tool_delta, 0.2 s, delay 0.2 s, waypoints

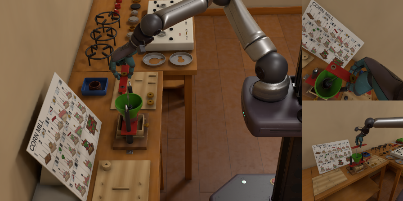R -155 1020 1418, 0 100 0, -100 0 8, 23, tips 15 26 124, 24 63 125, 6 64 125, -9 40 60, -20 37 57. Base. Camera 1279, -3 63 78, 100 5 0

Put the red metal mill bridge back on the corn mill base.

R517501501500500500486t502519495i498490497m500492497r500500499l500501499 B500500500
